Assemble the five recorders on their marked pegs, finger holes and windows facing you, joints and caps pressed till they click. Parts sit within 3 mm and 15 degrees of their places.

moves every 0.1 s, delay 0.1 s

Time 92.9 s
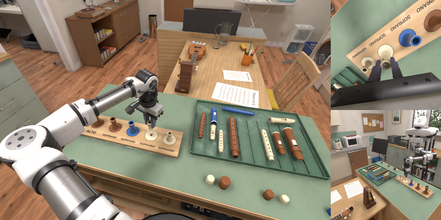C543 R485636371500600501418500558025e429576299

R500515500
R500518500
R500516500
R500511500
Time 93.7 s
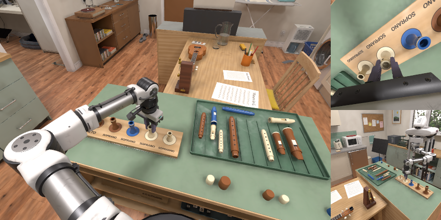C543 R484644371500600501418500558025e429580299

hold
R500500500500500500520
hold
hold
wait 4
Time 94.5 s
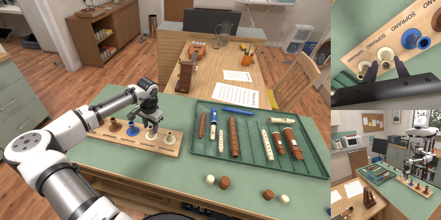C543 R484644371500600501418500558045e429580299

hold
R500491500
R502481500500500500496
R511474501500504500500
R523472504501510499500
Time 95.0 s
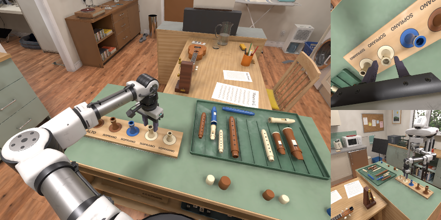C543 R486637371500600501420500559044e430577300

R536478507502518499500e516487520
R544486508503525500500
R545494508504528500500
R542498507504529500500
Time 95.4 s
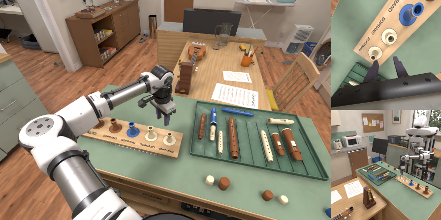C543 R503632374502600505443497582041e437576309

R538499507504529501500
R536500507504529501500e519497517
R534501507504528502500
R533501507504528502500
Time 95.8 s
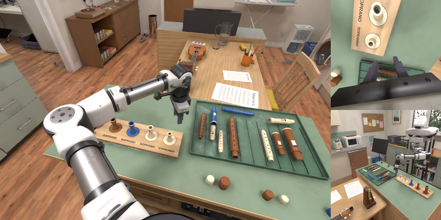C543 R519630377502600510483491598041e446574317

R532501506504528502500
R532502506504528502500
R531502506505529503500e520496513
R531502506505529503500
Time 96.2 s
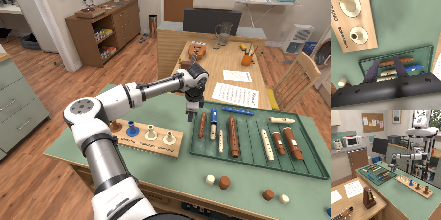C543 R533631380504599515525485596041e454573323

R531501506505528504500
R531500506504528504500
R531501506505528504500
R531501506505528504500e522495510
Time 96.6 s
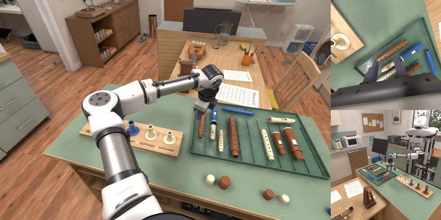C543 R546631383505598520563482576041e464573328

R532501506505528505500
R532501506505528506500
R534502506505528506500
R535502507505527506500
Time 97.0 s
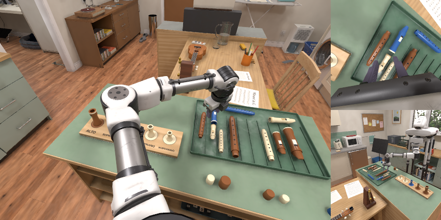C543 R560631386506597525589484542041e475572332

R537503507505527506500e530497508
R539505507506527507500
R542508508506528507500
R543513508505527507500
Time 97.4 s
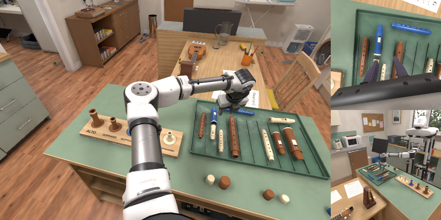C543 R577634389507595530600492502041e490572336

R535518506504521506500
R523522504503514504500e524506502
R511519502502507502500e510506502
R503512501
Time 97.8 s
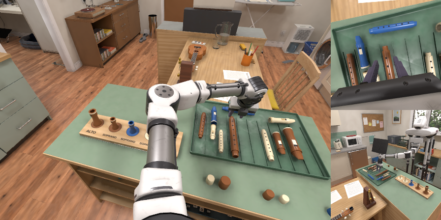C543 R587642391507594532598499480041e500575337

R500507500
R500503500
hold
hold
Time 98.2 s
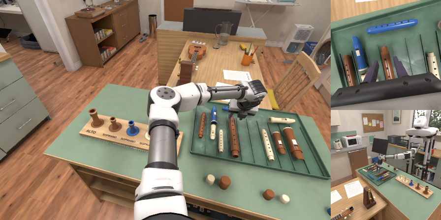C543 R587644391507594532598499479041e500576337

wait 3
R499505501
R499511502
R499516502
R500517501
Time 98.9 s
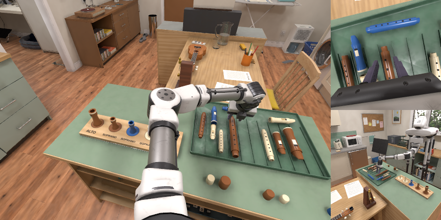C543 R587648391507594532598499479041e501579337

R500518500
R500517500
R500513500
R500508500
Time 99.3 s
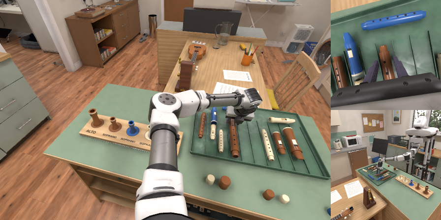C543 R587655391507594532598499480041e501583337

hold
hold
R500500500500500500460
hold
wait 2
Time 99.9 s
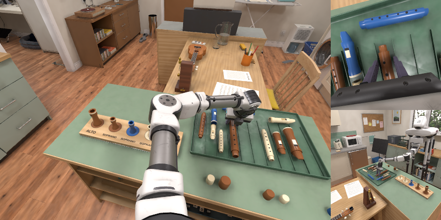C543 R587656392507594532598499480036e501583337

hold
hold
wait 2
R500491500e499492500
R499481500e496486500
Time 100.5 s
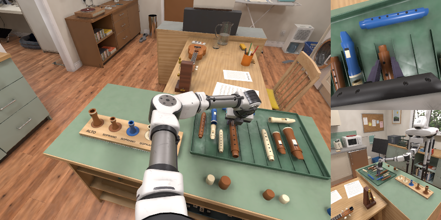C543 R587655391507594532598499480028e501582337

R495469500501498499500e492482501
R489464499501495497500e484483500
R476463499501491495500e468481497
R462468498502487493500
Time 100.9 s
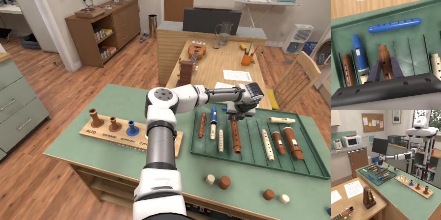C543 R584643391509594534599497484028e493575337

R453476497502484491500
R450481498503482490500
R449488498503481489500e446499483
R449490498503480488500e447499479
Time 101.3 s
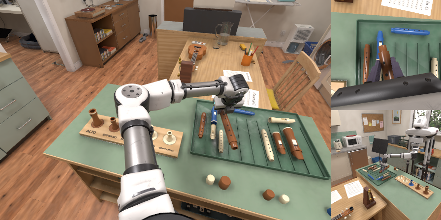C543 R564632390512590541598483508028e470572331

R448492497502479486500
R447492497502479485500
R448492498502479484500
R449492498502478483500
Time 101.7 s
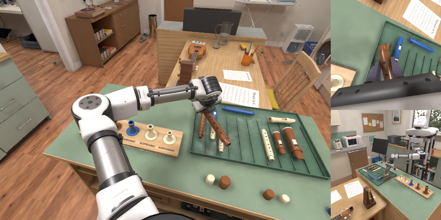C543 R541628389517585549586463536028e448576318

R451492498502478482500e458516462
R452493498502479482500
R453492498501480482500
R454492498501480481500
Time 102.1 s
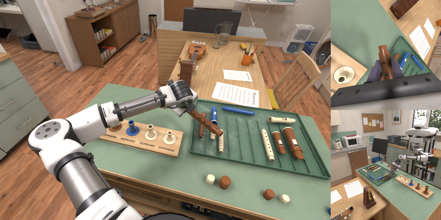C543 R520625388522578558558442557028e431584301

R454493498501480480500
R454493497500481479500
R454492498500482479500e484527455
R454492498500482479500e488524457
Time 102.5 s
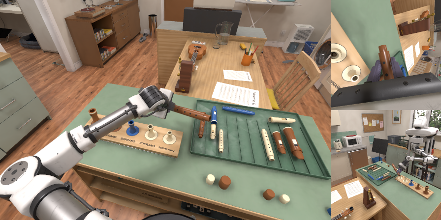C543 R498621386527569567514429569028e422597281

R454493497499482478500
R454493497499483478500
R453492498499484477500
R452491498499485477500
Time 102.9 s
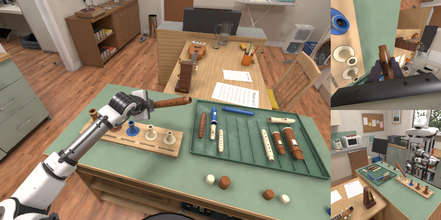C543 R480619385530562573478430568028e420608264

R451492497498485477500e502519470
R450492497498486476500e503516473
R449491497498487476500e504514477
R448491497498487476500e505514482
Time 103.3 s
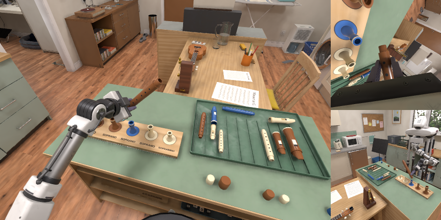C543 R459615383534552579442446561028e422616253

R448491497498488477500e505512487
R448492497498490478500e504509492
R447493498498491479500e503505497
R447495500498492480500e501502501
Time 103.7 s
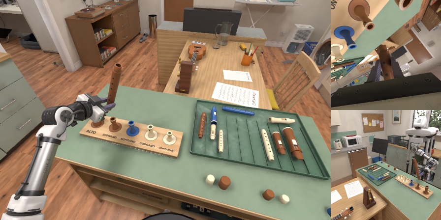C543 R436611382537542583418472550028e424620249

R448500504498493482500
R452506509498494485500
R468513514498495488500
R485518517498497492500
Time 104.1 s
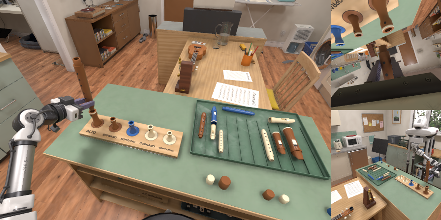C543 R415612384538534586410495543028e424620254

R497516515
R501510510
R501505504e500499501
R501502501
